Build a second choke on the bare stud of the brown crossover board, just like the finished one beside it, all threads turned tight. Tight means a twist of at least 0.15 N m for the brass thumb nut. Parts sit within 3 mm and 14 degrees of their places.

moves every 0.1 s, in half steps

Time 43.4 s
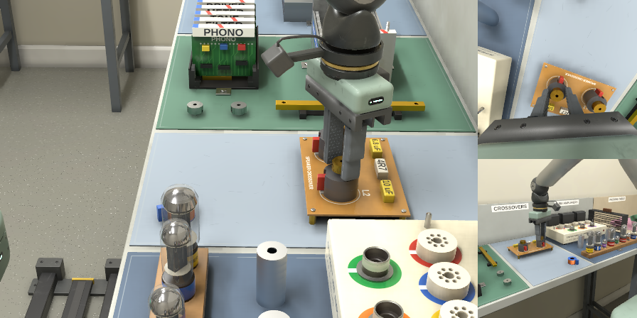C532 R531621438500600500450500587030e450523426

R500500500500392500500
R500500500500392500500
R500500500500392500500
R500500500500392500500
R500500500500390500500e505500484
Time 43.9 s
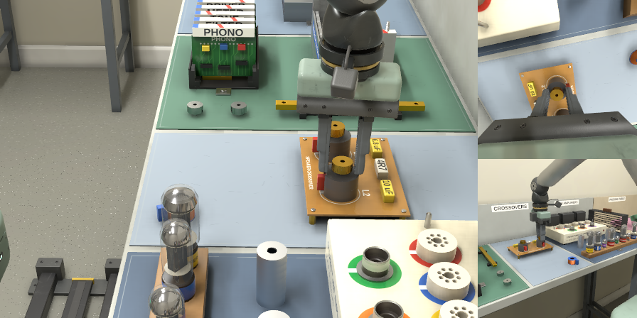C532 R531621438500600500400500502030e452523418

R500500500500402500500
R500500500498442499500
hold
R500500500500498500500
hold
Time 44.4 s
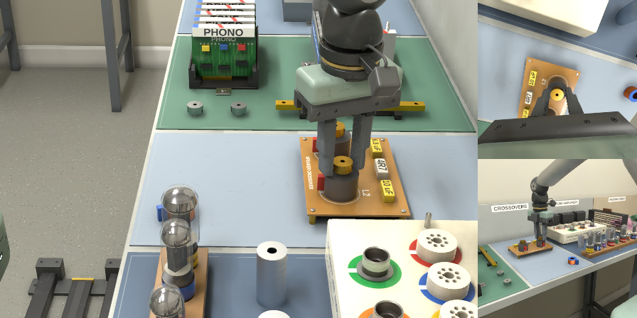C532 R531621438500600500406500466030e452523416

hold
R500500500500500500469
hold
hold
hold
R498500499500506500500
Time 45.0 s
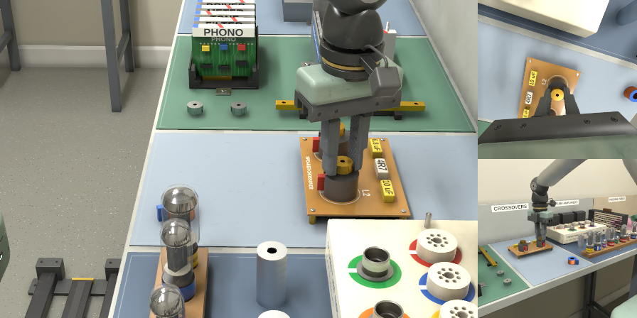C532 R531621438500600500406500466022e452523416

R498500499500526500500
R498500499500550500500
R498500499500576500500
R498500499500598500500
R498500499500608500500
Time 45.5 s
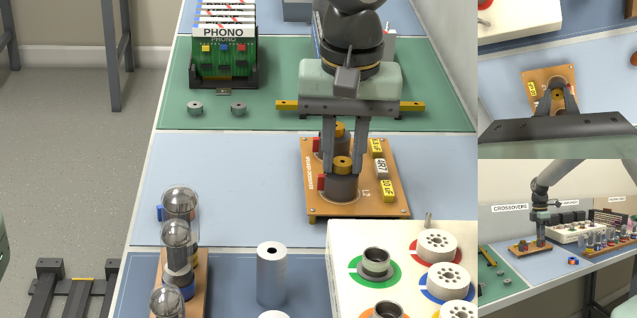C532 R531621438500600500402500521022e451523420

R498500499500608500500
R498500499500608500500
R498500499502608501500
R497500501502608501500
R497500501499610502500e494506532
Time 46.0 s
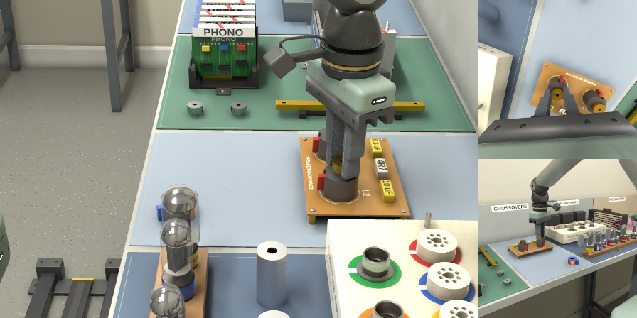C532 R531621438501600500466500594022e450523426

R497500501499610502500
R497500501500608500500
R497500501500608500500
R497502501502608501500
R497502501502608501500e495510535
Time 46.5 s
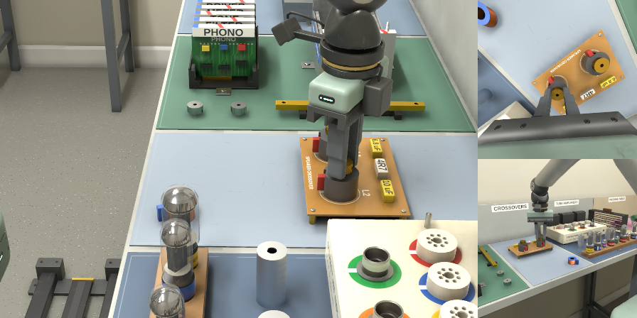C532 R531621438500600500562500578022e449525433

R497502501500610500500
R497502501500610500500
R499502502500608500500
R499502502500608500500
R499502502500608500500
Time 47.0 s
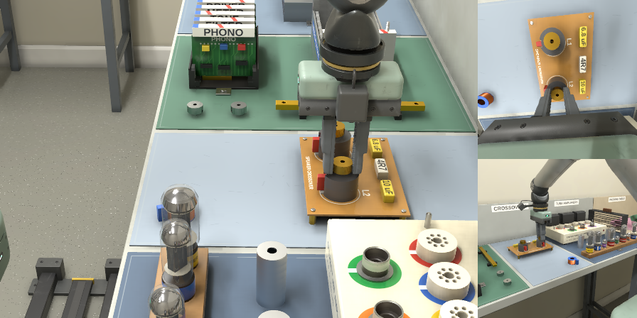C532 R531621438500600500599500487022e447528442

R499502502500608500500
R499502502500608500500
R499502502500608500500e496522540
R499502502500608500500
R499502502500608500500
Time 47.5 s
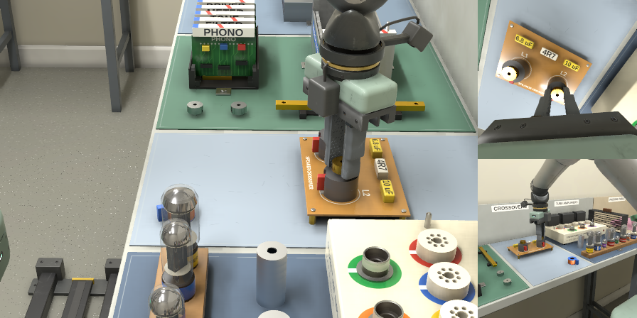C532 R531621438500600500541500409022e446533451

R499502502500598500500
R499502502500558500500
hold
R500502500500502500500
hold
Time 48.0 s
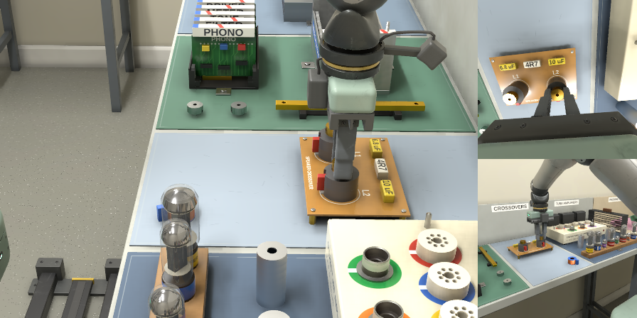C532 R531621438500600500496500400022e446536455

R500502500500500500510
R500502500500500500508
hold
hold
R500500500500494500500
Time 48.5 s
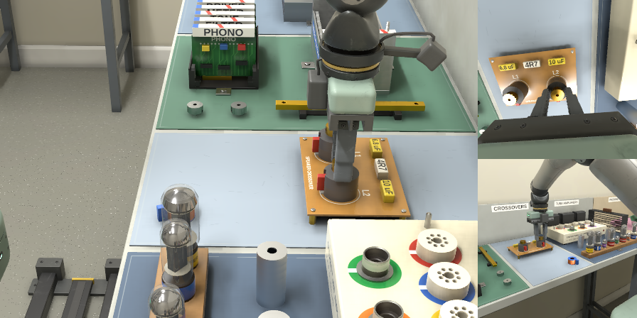C532 R531622438500600500496500400030e446536455

R500500500500474500500
R500498500500450500500
R500500500500422500500
R500500500500400500500e501482472
R500500500500392500500
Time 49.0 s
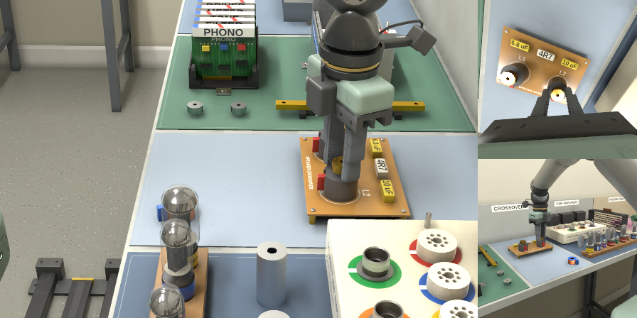C532 R531622438500600500551500414030e446533450

R500498500500392500500
R500498500500392500500
R500500500500392500500
R500500500500392500500
R500500500500392500500
